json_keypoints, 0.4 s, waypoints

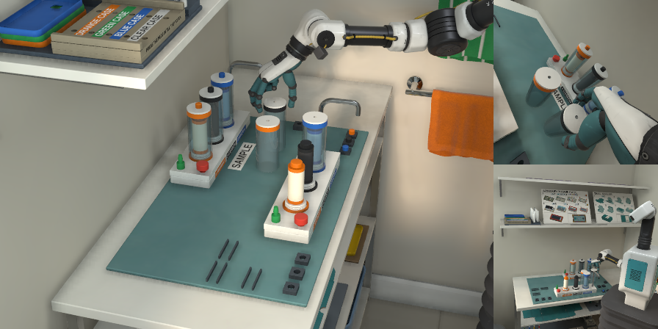R 499 -574 950, 0 0 -100, 99 -16 0, 68, tips 15 6 125, 23 89 126, 7 89 125, -10 40 66, -22 39 60. Base. Camera 1284 1123 1889, -33 -79 -51, -92 39 -1
{"arm": {"points": [498.7, -573.5, 1069.8, 455.6, -566.8, 949.6, 542.8, -581.2, 950.0], "thumb": [15.0, 5.8, 124.8], "index": [23.5, 89.1, 125.5], "middle": [6.6, 89.3, 125.2], "ring": [-9.5, 39.7, 65.5], "little": [-21.5, 38.9, 59.6]}, "base": [0.0, 0.0, 0.000]}

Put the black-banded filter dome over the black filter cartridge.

{"arm": {"points": [498.6, -573.7, 1064.7, 455.1, -567.0, 944.5, 543.2, -581.6, 945.0], "thumb": [15.0, 8.4, 124.7], "index": [23.5, 84.4, 125.4], "middle": [6.6, 83.9, 125.1], "ring": [-9.5, 39.7, 65.7], "little": [-21.5, 38.9, 59.4]}, "base": [0.1, 0.0, 0.000]}
